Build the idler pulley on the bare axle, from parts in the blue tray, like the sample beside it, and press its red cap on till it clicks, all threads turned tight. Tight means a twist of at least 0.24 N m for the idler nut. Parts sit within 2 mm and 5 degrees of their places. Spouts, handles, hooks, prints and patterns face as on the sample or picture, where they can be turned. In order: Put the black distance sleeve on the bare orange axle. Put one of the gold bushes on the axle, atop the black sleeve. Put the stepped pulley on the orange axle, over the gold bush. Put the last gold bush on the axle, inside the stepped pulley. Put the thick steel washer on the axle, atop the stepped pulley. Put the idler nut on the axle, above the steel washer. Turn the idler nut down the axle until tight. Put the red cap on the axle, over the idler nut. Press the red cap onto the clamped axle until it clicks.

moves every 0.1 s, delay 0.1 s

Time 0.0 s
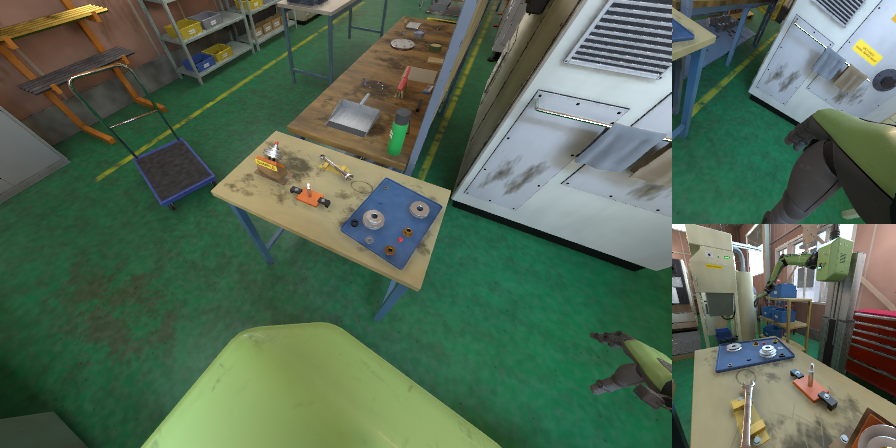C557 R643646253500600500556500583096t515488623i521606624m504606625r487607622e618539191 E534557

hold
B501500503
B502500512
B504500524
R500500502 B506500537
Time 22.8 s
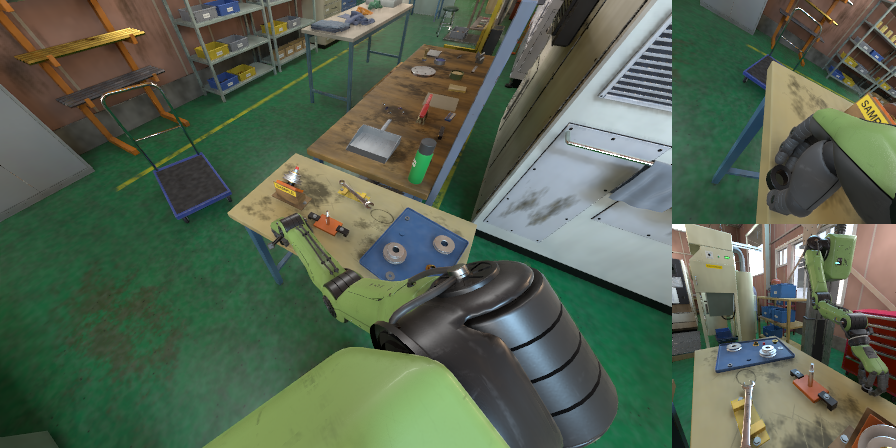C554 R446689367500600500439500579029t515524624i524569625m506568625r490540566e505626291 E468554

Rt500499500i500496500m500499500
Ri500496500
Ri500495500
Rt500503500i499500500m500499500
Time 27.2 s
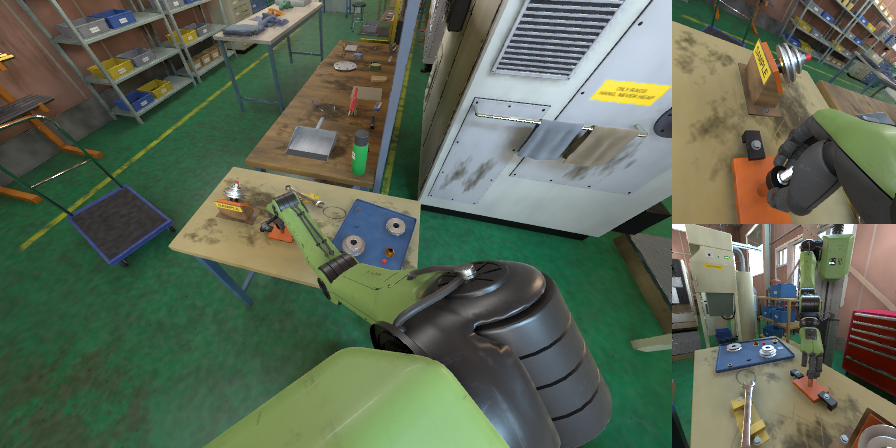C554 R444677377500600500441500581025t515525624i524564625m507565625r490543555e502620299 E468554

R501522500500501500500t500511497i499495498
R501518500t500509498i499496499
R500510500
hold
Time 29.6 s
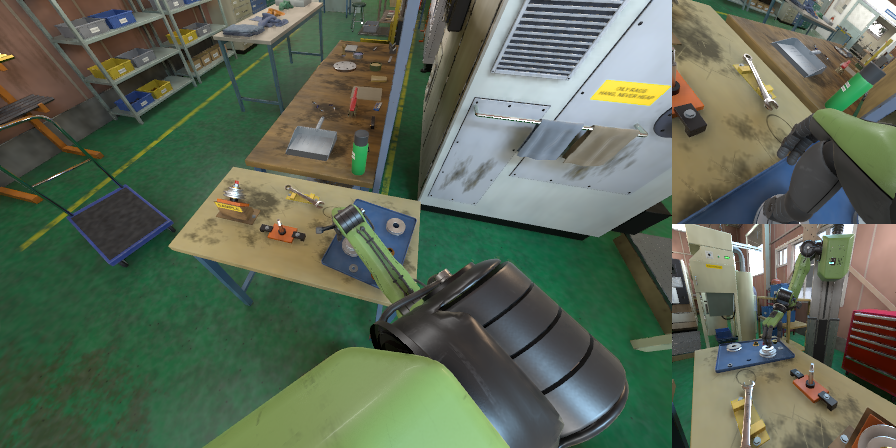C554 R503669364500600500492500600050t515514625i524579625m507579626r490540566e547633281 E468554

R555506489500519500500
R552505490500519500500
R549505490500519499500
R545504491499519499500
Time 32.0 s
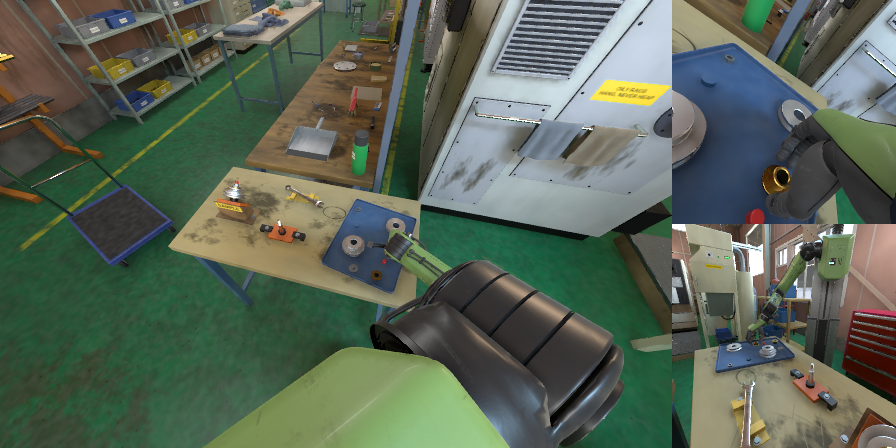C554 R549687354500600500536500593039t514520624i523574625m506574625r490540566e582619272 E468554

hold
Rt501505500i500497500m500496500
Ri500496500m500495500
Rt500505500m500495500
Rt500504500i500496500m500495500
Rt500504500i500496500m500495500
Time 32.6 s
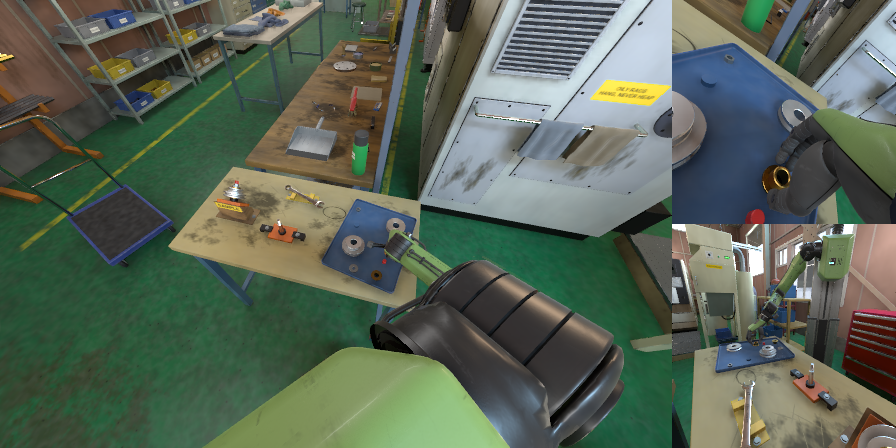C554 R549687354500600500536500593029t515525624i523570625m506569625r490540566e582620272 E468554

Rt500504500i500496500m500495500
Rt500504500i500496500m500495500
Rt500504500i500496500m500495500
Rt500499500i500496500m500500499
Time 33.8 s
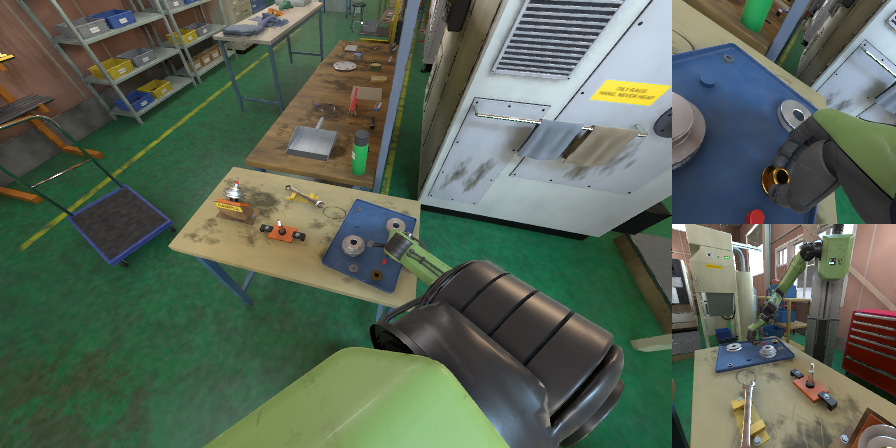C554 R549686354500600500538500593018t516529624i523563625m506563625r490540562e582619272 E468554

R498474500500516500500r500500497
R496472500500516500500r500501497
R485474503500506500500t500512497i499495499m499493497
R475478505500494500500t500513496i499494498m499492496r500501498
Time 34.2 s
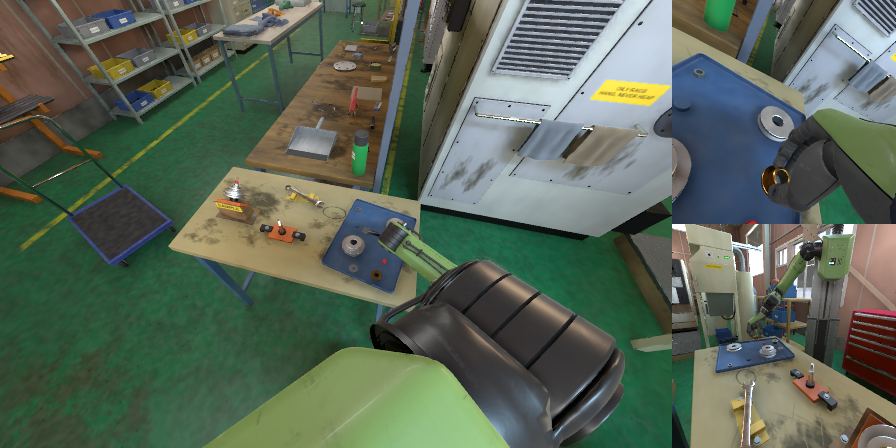C554 R548675355500600500556500583018t516530624i523562625m506563625r490541558e582619276 E468554

R469485506500486500500t500514496r500501498
R467491507500482500500m500492497
R464495507500481500500r500501499
R461495508500481500500
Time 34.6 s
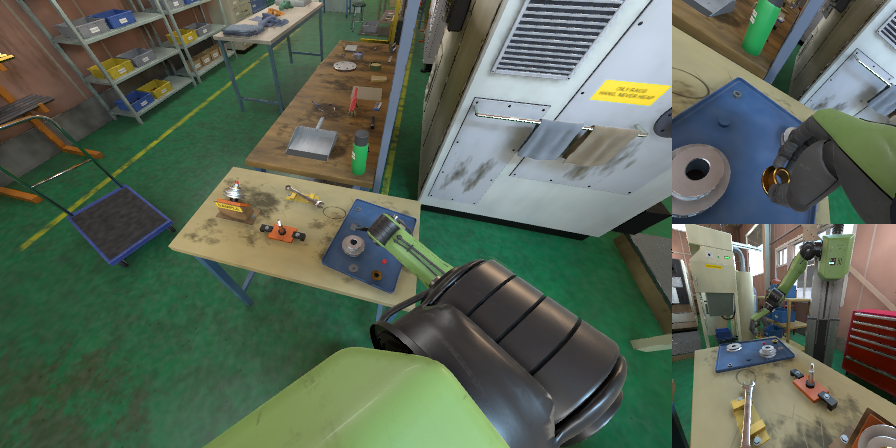C554 R535669357500600500537500593017t516530624i523562625m506562625r490542556e576622278 E468554

R458495509500481500500
R454495509500481500500
R451495509500481500500
R448494510500481500500
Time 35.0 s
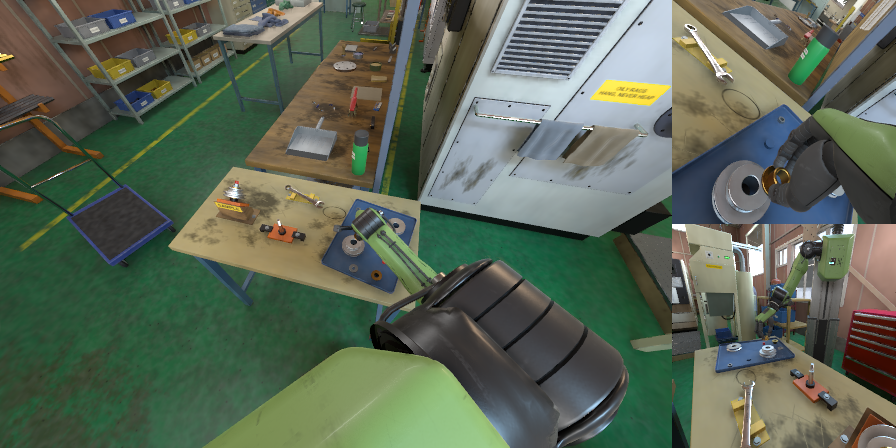C554 R517667361500600499510501599017t515530624i523562625m506563625r490543556e563629279 E468554

R446494511501481501500
R444493511501482501500
R444493511500482500500
R444493511500483500500
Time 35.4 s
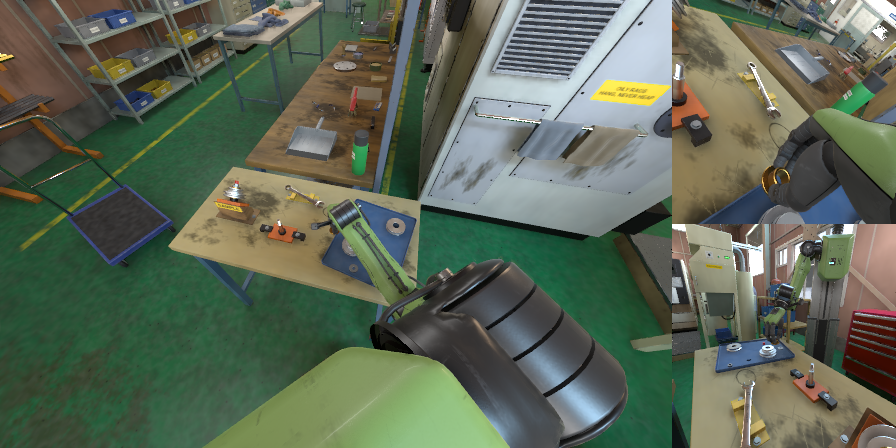C554 R494664366500600500483500599017t515530624i523562625m506563625r490543556e543633283 E468554

R444493511500484500500
R445493511500484500500
R445493510500485500500
R445494510501486501500
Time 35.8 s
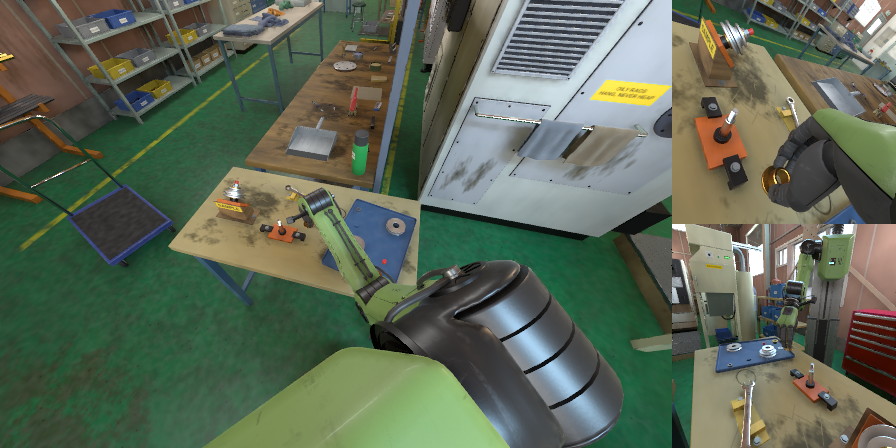C554 R470662371501600499460501591017t515530624i523562625m506563625r490543556e523631289 E468554

R447495510501487501500
R451497509500488500500
R462500507500491500500
R474503505500495501500
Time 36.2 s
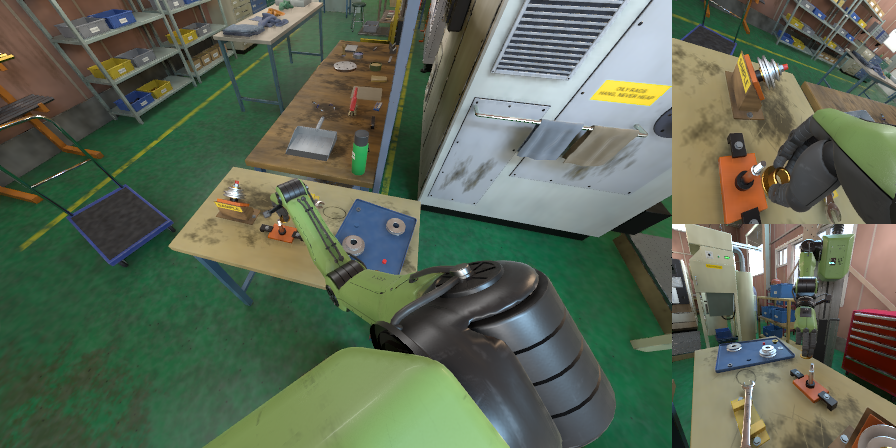C554 R449660375501600500443501582017t515530624i523562625m506563625r490543556e506624296 E468554

R487503502500498501500
hold
hold
hold
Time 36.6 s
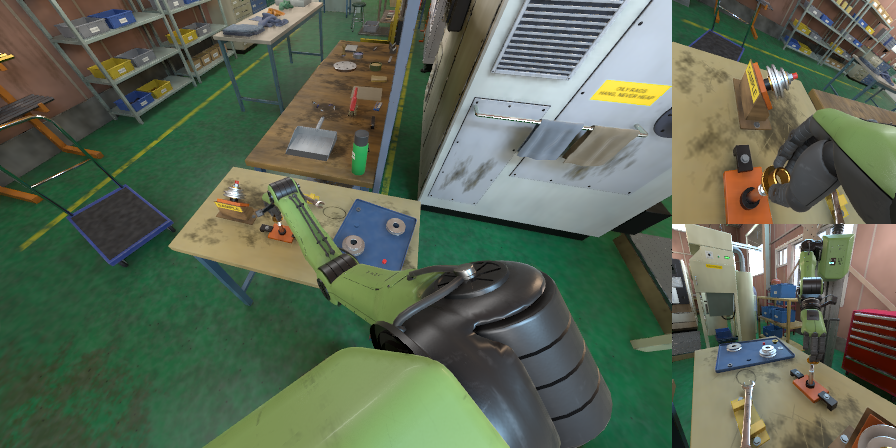C554 R444661376500600500441500580017t515530624i523562625m506563625r490543556e501621298 E468554

R500505501501500500500
R500509501501499499500
R501512501
R500514500
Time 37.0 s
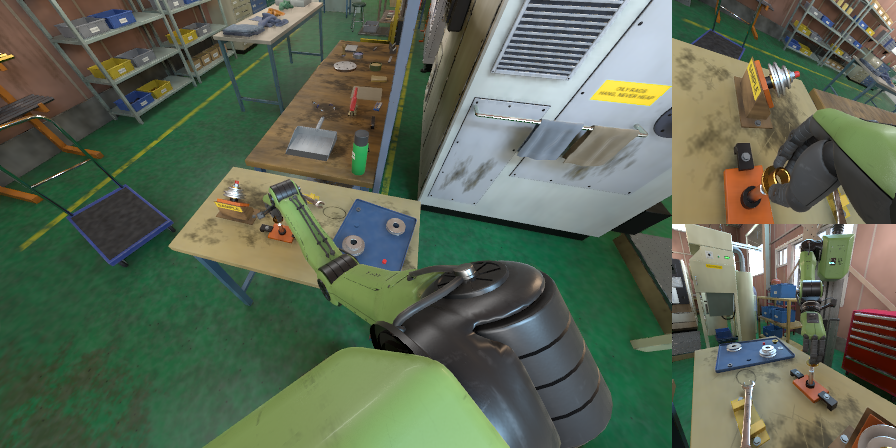C554 R444664376501600500440500580017t515530624i523562625m506563625r490543556e502621298 E468554

R500519500
R500524500
R500526500500501500500
R500525500t499513496i500495499m500491496
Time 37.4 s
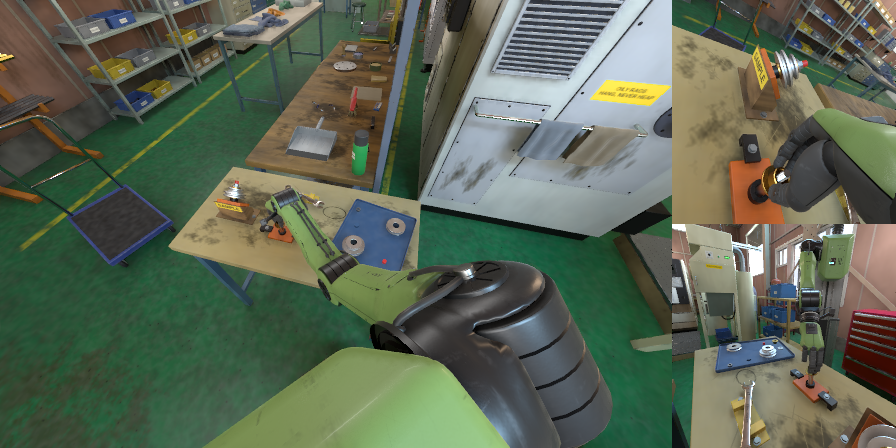C554 R444673377501600500440500580017t516530624i523562625m506563625r490543556e502621298 E468554

R501522500
R501518500
R500510500
hold
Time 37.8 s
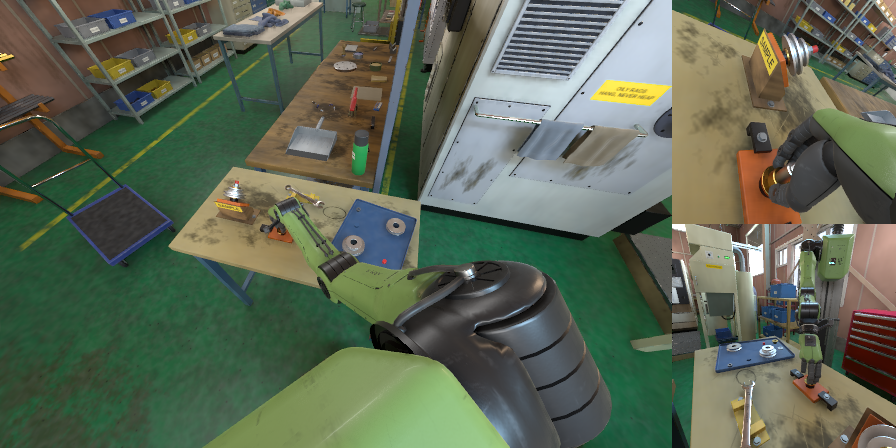C554 R444681376501600500440500580017t515530624i524562625m506562625r490543556e501620299 E468554

hold
Rt500510497i499497499m500493497
R500498500t500503499i500499500m500498499
R500488500t500499500i500501500m500501500
R501477500500501501500t500498500i500502500m500502500
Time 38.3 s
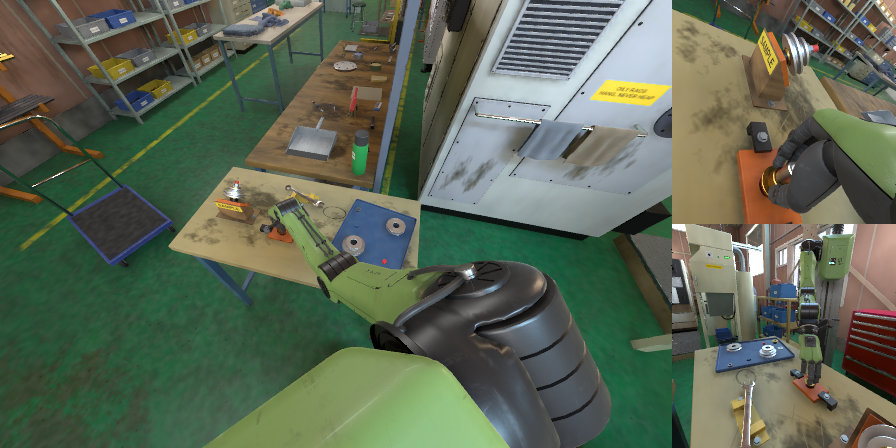C554 R444681376501600500440500580019t515529624i524562625m506563625r490543556e501620299 E468554

R502466499t500497500i500503500m500503500
R505462499500501500500t500496500i500504500m500504500
R518470496499503500500t500489500i500513500m500512500r500498504
R533483492499507500500t500482500i500520500m500519500r500499505
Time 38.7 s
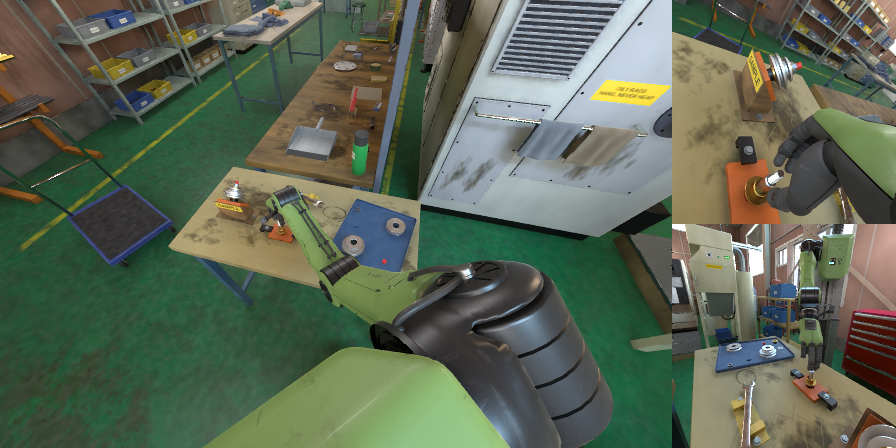C554 R446667376500600501442499581028t515524624i524566625m506567625r490543556e503622298 E468554

R545496489499510500500t500477500i500525500m500524500r500500506
R552502489500512500500t500480500i500521500m500521500r500499506
R555506488500513500500
R554506488500514500500r500499503
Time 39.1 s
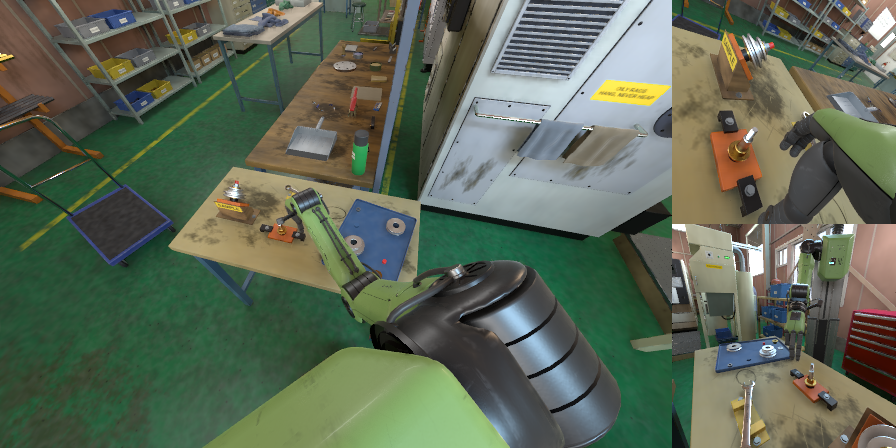C554 R465665372500600500455499589081t515499625i524595626m507595625r490541564e515629291 E468554

R554506488499515500500
R554506489499515500500
R555507489500515499500
R555506488500516499500
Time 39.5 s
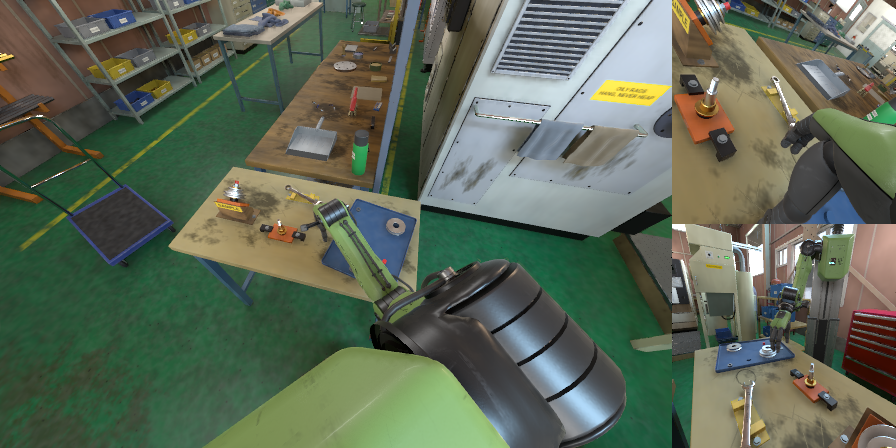C554 R488668367500600500476500597087t515496625i524598625m507598625r490540566e534633284 E468554

R553506488500516500500
R550505489500516500500
R539504492500513499500
R526503495500509499500
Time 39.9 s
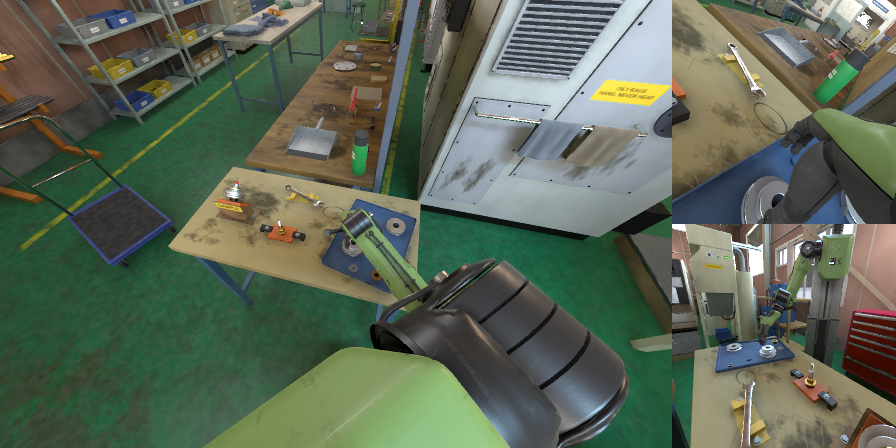C554 R510670362499600500499500600087t515496625i524598625m507598625r490540566e554632279 E468554

R513502498
hold
hold
hold
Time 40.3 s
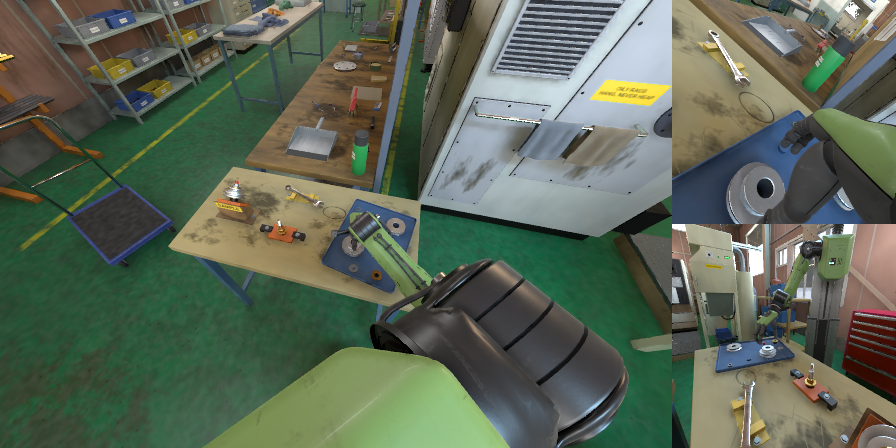C554 R515671361500600500504500600087t515496625i524598625m507598625r490540566e560630278 E468554

R500506500t500504500i499495500m500495500
R500513500500498500500
R500518499500497500500t500504500i500495500m500495500
R500520500500496500500t500504500i500498500
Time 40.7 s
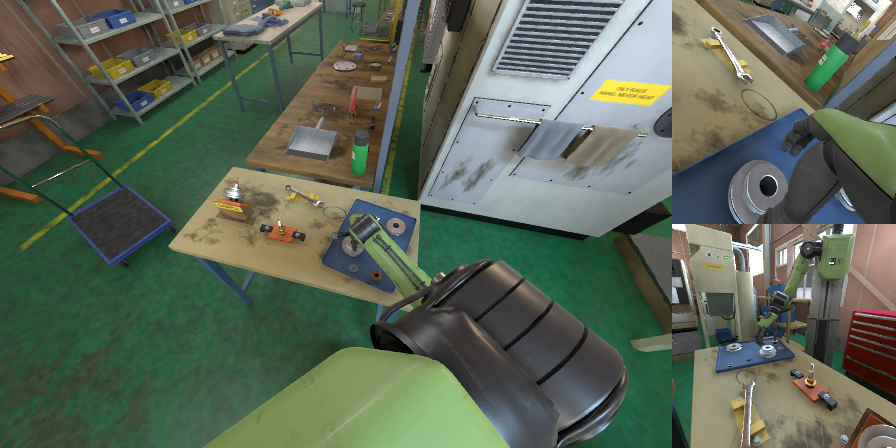C554 R515674361500600500502500600078t515500625i523593625m507593625r490540566e560631277 E468554

R499519500500497500500t500516501i500492501m500492500r500500498
R499516500500497500500t500503500i500498500m500497500r500500499
R500510500t500496499i500502499m500502500r500500501
R500506500i500504499m500504500
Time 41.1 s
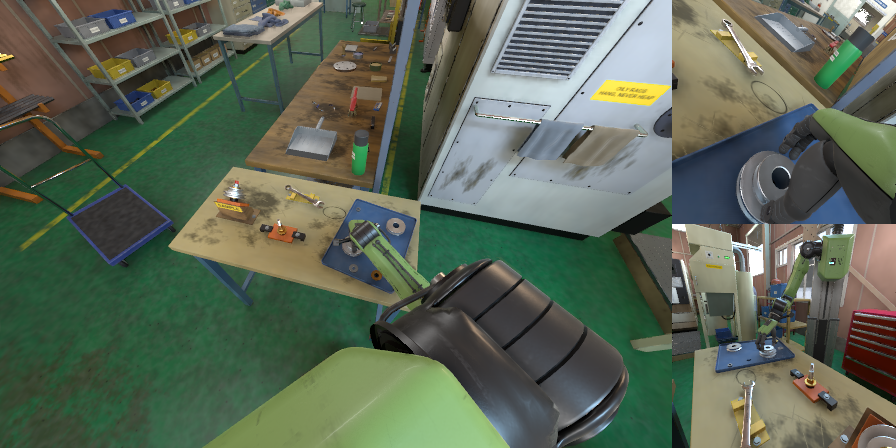C554 R515682361500600500498500600065t515508625i524588626m506588625r490540565e558631275 E468554

R500503500i500502500r500500501
Rt500499500
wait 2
Rt500505500i500496500m500496500
Rt500506500i500495500m500495500
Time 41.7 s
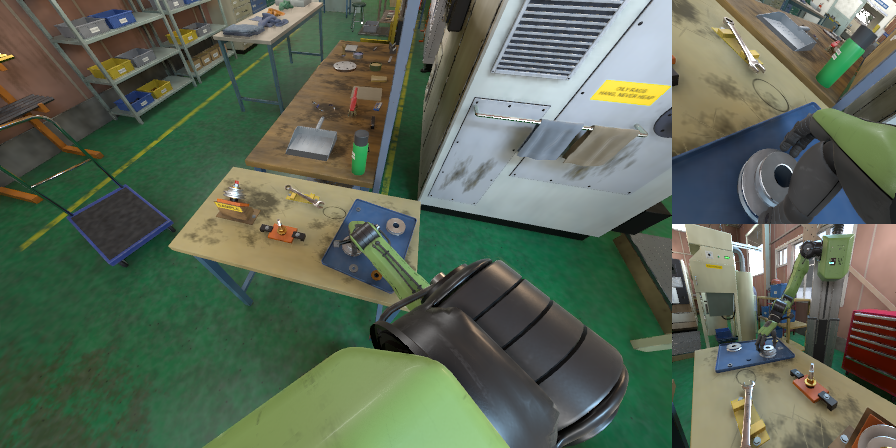C554 R515683361500600500498500600074t515502624i524591625m507591625r490540566e558632275 E468554

Ri500495500m500495500
Rt500505500i500495500m500495500
Rt500505500i500495500m500495500
Rt500505500i500495500m500495500
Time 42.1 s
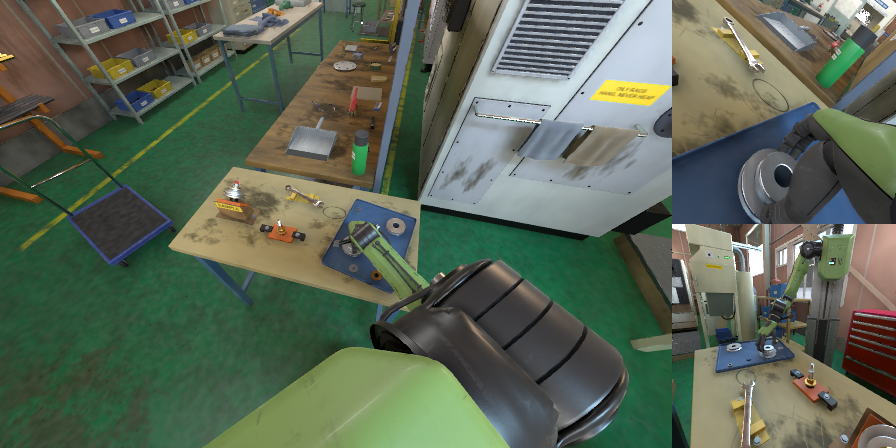C554 R515683361500600500498500600060t515509624i524584625m506584625r490540566e558632275 E468554

Rt500504500i500495500m500495500
Rt499500500i500500499m500499500
Rt500511499i500496499m500496499r500500499
Rt501522497i499491499m500491498r500500497
R500498500t502530494i499486499m499487497
R500489500500502500500m499486497r500500497
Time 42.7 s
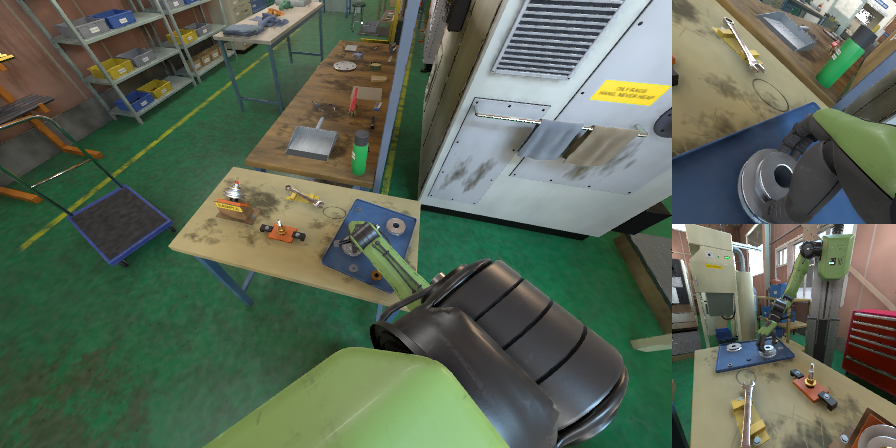C554 R515683361500600500498500600054t515512624i524581625m506581625r490540565e558632275 E468554

R499478500500503500500t502529494i499484498m500484496r500500497
R495468501500504500500r500500497
R489463502r500500497
R474468505500496500500
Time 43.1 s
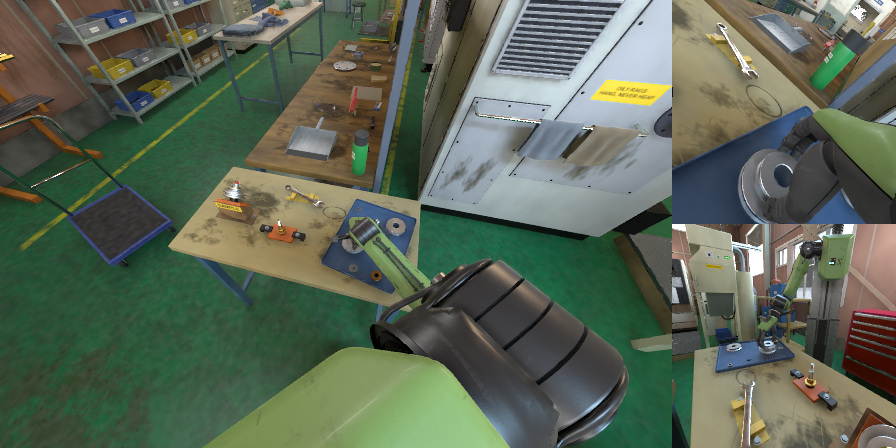C554 R514675361500600500502500600052t515513624i524580625m506581625r490540561e559631277 E468554

R460477508500489500500t503530494i498485498r500501497
R451484511500485500500
R448488511500484500500
R446489511500484500500r500501499
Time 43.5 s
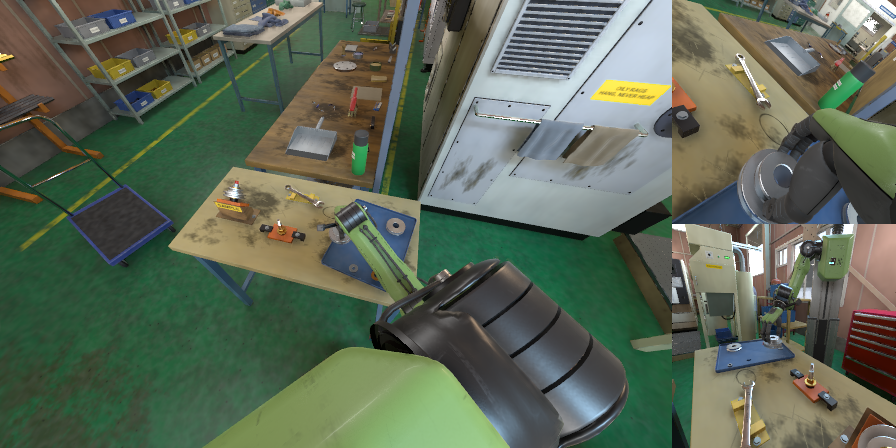C554 R500665364500600500489500599052t515513624i524580625m507580625r490541557e546633282 E468554

R446489511500484500500
R447489511500485501500
R447490510500485501500r500501499
R446490510500485500500
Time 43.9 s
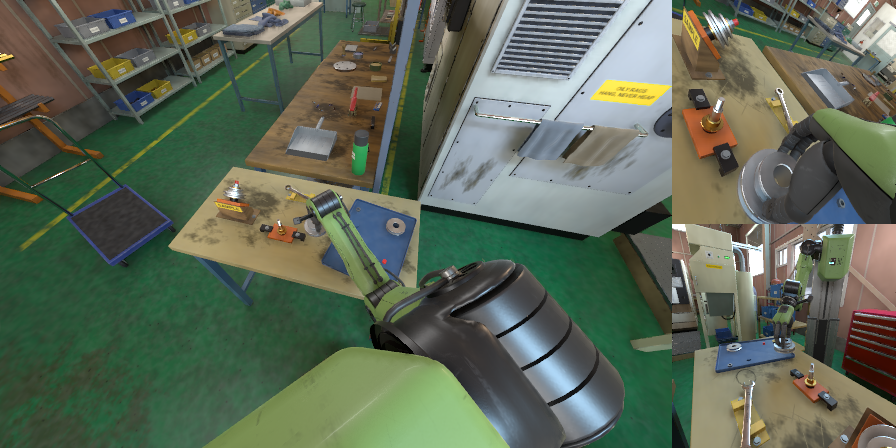C554 R478661369500600499466501594052t516513624i524580625m507580625r490542557e526632288 E468554

R447489511501486500500
R450491511501488501500
R454494509500489501500
R464498506500492500500
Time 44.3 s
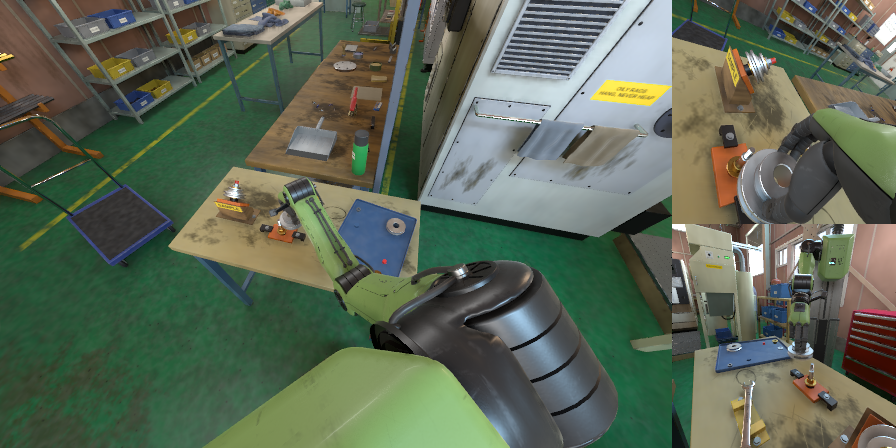C554 R455657374500600500448500585052t516513624i524580625m507580625r490543556e509625295 E468554

R476501504500495501500
R488502502
hold
R500499499501500500500
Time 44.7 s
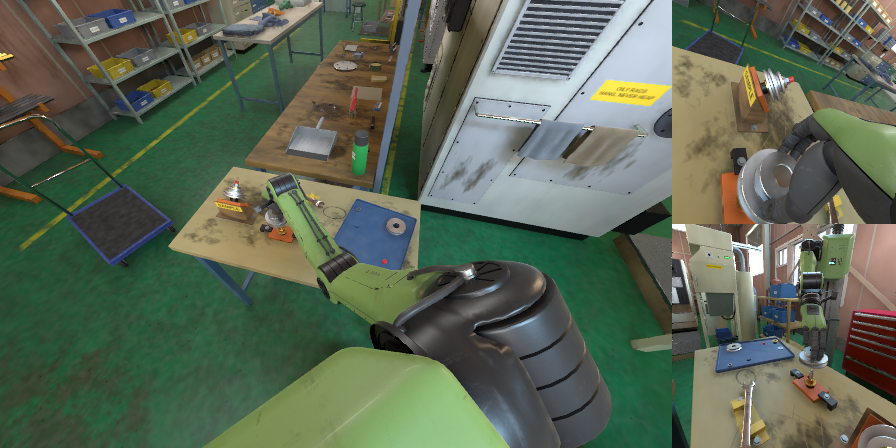C554 R444657376500600499441501581052t516513624i524580625m507580625r490543556e501620299 E468554

hold
R500499499500500500500
R500500500
R501504500
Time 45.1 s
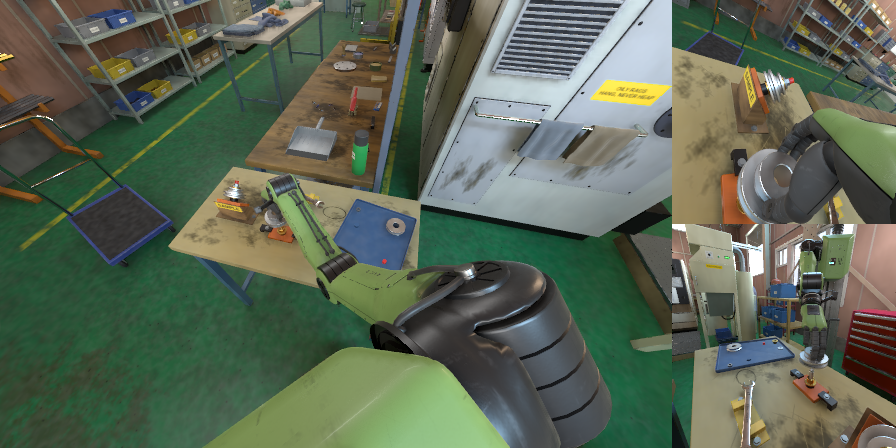C554 R444657376500600500441500580052t516513624i524580625m507580625r490543556e501620299 E468554

R502509500
R501517500
R500522500
R500526500500501500500
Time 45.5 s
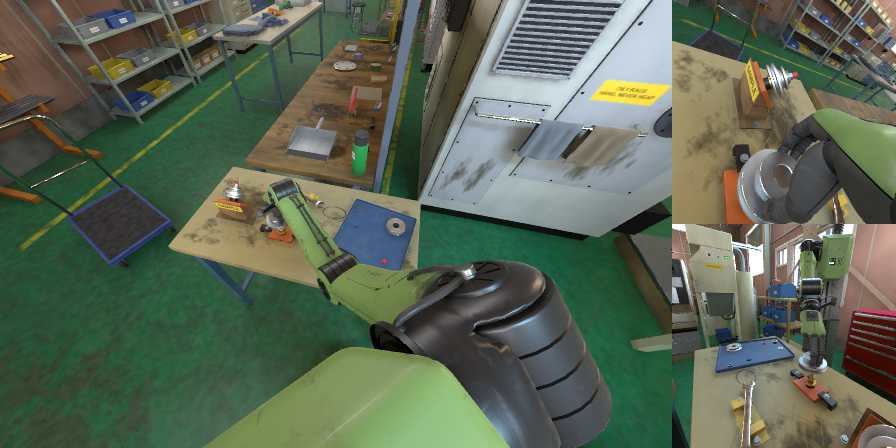C554 R444663376500600500441500581052t516513624i524580625m507580625r490543556e501621298 E468554

R500527500
R500526500
R501521500
R500511500
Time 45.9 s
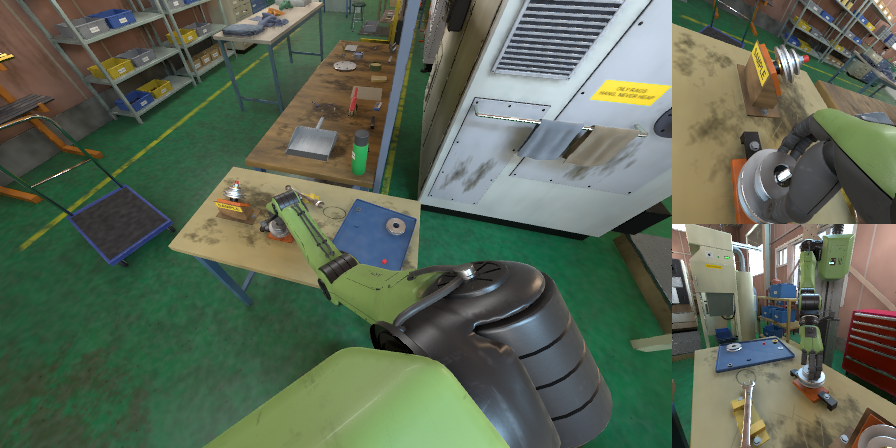C554 R444675376500600499441500581052t516513624i524580625m507580625r490543556e502621298 E468554

hold
R500500499
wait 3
Rt500516498i499492499m500492499
R500497500t501500500i500499500m500499500
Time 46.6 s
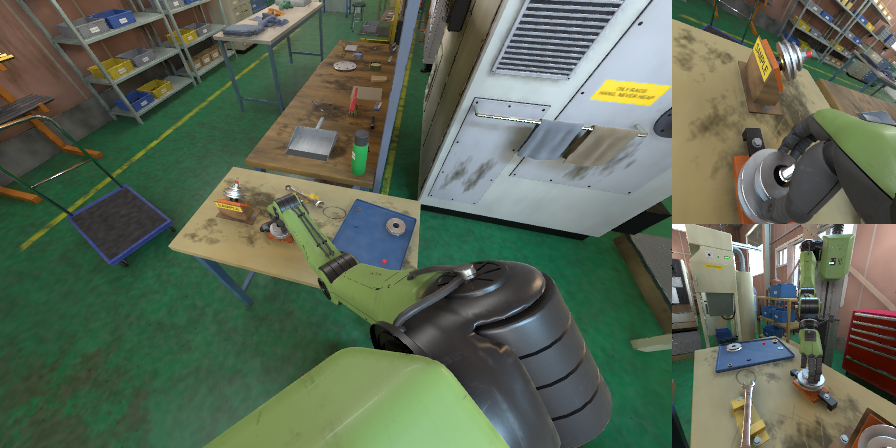C554 R444677377500600500441500581052t516513624i524580625m507580625r490543556e502621299 E468554

R500488500t500499500i500502500m500501500
R501477499t500498500i500503500m500503500
R505471496t500497500i500504500m500504500
R513473492500501500500t500492500i500508500m500508500r500499503
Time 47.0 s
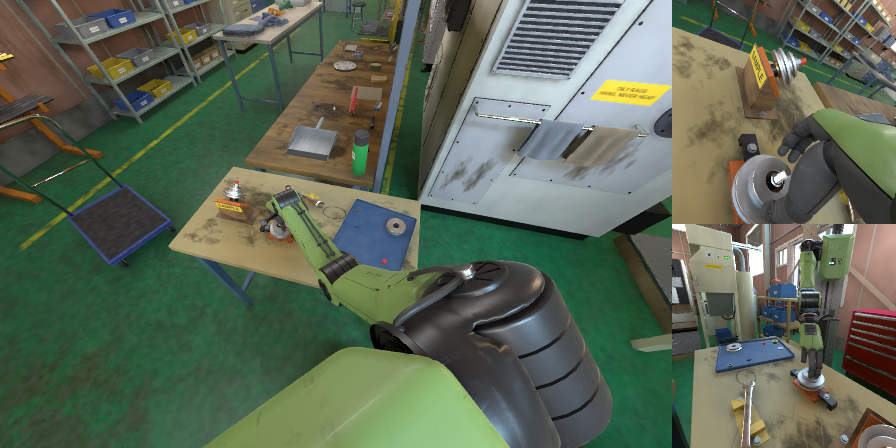C554 R445670376500600500441500581057t516510625i524583625m507583625r490543556e502621298 E468554

R528483486500504500500t499493500i500506500m500506500r500499505
R540494479500507500500t499496500r500499505
R548502475499509500500r500499505
R550504474499510500500r500499505
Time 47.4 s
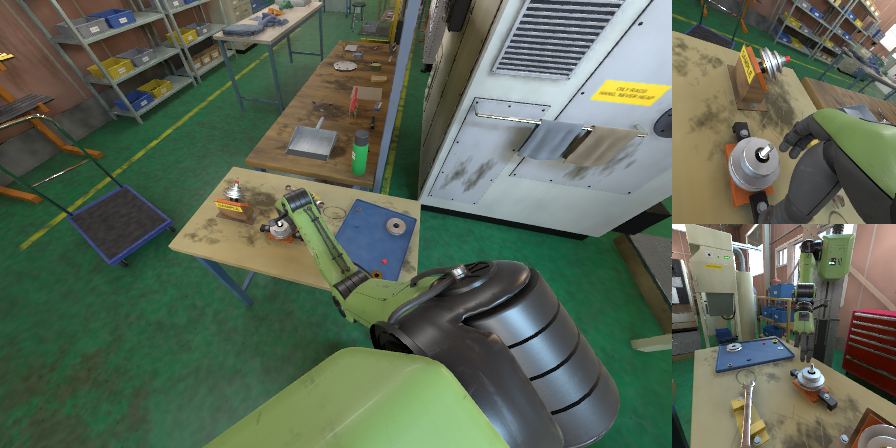C554 R458664369500600500447499585071t515503625i524589625m507589625r490542561e510627291 E468554

R549506474500510500500t500501500r500499504
R548507474500510499500
R549506475499511499500
R549506475499511500500
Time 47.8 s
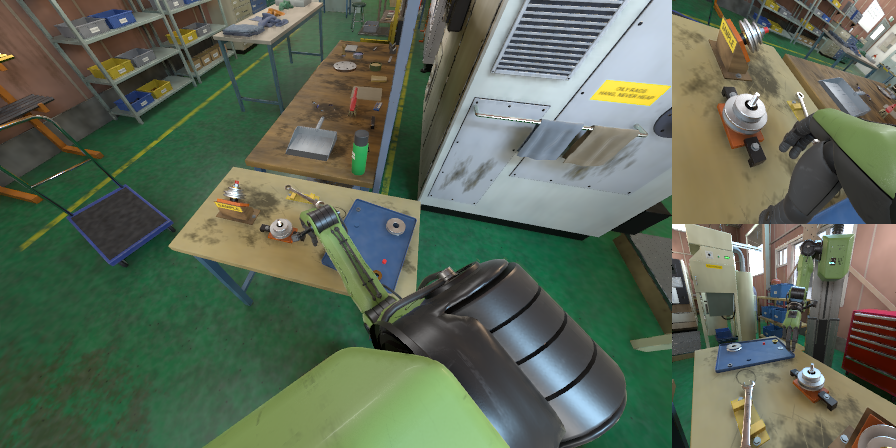C554 R479667358500600500461500592071t515504625i524589625m507590625r490540566e528635279 E468554

R549506475500511500500
R549506474500511500500
R549506474500511499500
R549506475500511499500
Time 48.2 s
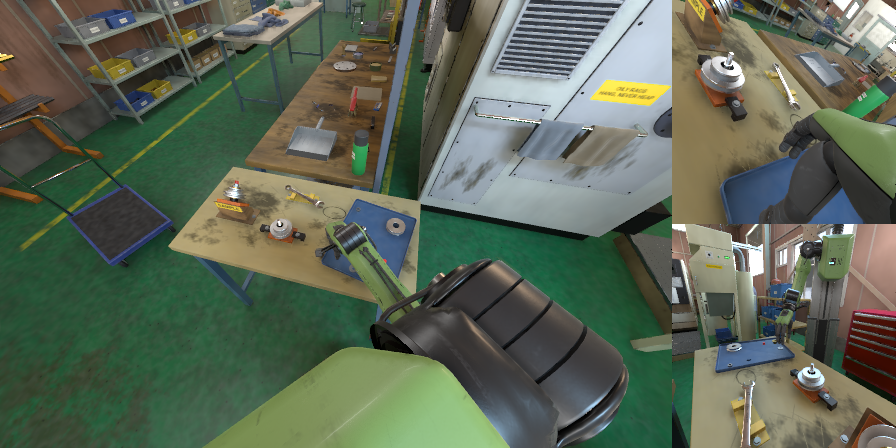C554 R499669347499600500477500597071t515504625i524589625m507590625r490540566e548635268 E468554

R549506475500510499500
R548506475500509500500
R547506475500507500500
R545505476500505500500
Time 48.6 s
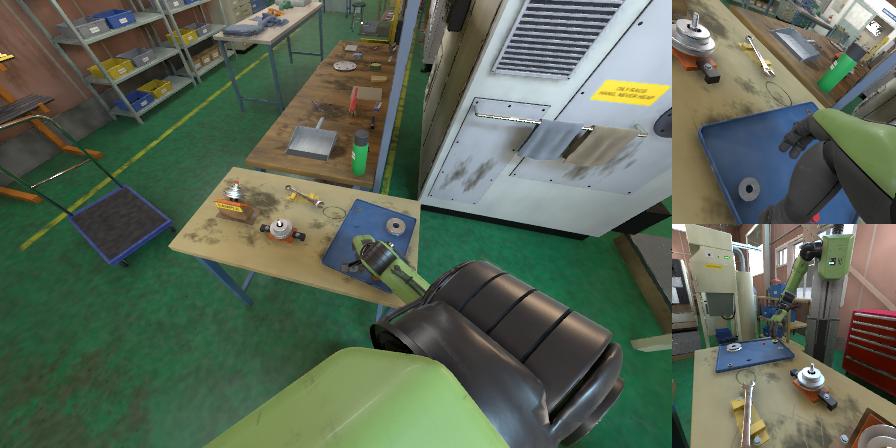C554 R520672337500600501491499600071t515504625i524589625m507590625r490540566e573627260 E468554

R535504482
R523503488
R510502494
R502500498500500499500
